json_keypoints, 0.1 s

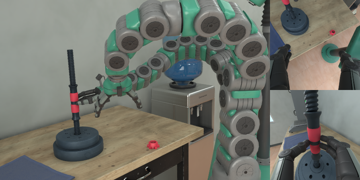R 687 161 219, 72 67 -20, 68 -73 -1, 23, tips 0 -21 145, 12 20 146, -12 19 145. L 443 311 251, 22 -47 -85, -86 -50 6, 126, tips 0 75 145, 12 -74 147, -12 -74 147. Camera 53 1230 553, 32 -92 -23, -95 -32 -4
{"right": {"points": [600.6, 80.8, 243.5, 671.9, 176.8, 219.7, 701.5, 144.9, 219.2], "thumb": [0.0, -21.1, 144.9], "index": [11.5, 20.4, 146.4], "middle": [-11.5, 18.6, 145.4]}, "left": {"points": [416.3, 368.0, 353.0, 379.6, 274.5, 254.7, 505.8, 347.7, 246.6], "thumb": [0.0, 75.2, 145.4], "index": [11.5, -74.1, 146.5], "middle": [-11.5, -74.1, 146.5]}}

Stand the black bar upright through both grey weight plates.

{"right": {"points": [600.9, 80.7, 241.6, 677.1, 171.3, 217.6, 696.6, 150.3, 217.2], "thumb": [0.0, -11.1, 141.9], "index": [11.5, 11.4, 143.4], "middle": [-11.5, 12.6, 143.4]}, "left": {"points": [416.4, 368.0, 353.0, 379.7, 274.6, 254.7, 505.9, 347.7, 246.6]}}
